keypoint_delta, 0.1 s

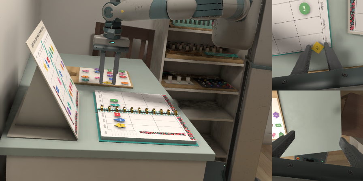R -83 247 2074, 0 100 0, 12 0 99, 128. L -61 418 1511, 0 100 1, -99 0 -13, 37. Base. Camera 478, 3 28 96, 99 -11 0

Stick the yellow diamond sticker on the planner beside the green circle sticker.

R500500500500500500500500500 L523514453504500498495500497 B500500500
